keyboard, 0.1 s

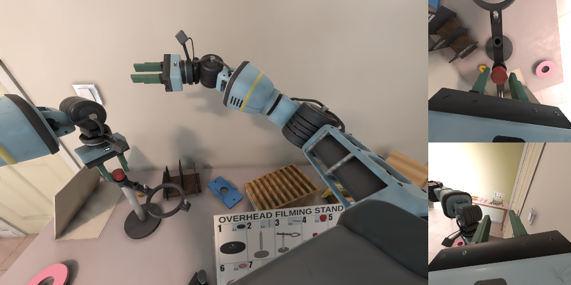R -214 71 441, -99 -1 -15, -14 -40 91, 40. L -314 348 323, 0 100 0, -59 0 -81, 42. Base. Head -21 35. Camera 654, 0 58 82, 100 0 0

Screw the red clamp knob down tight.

L> q11
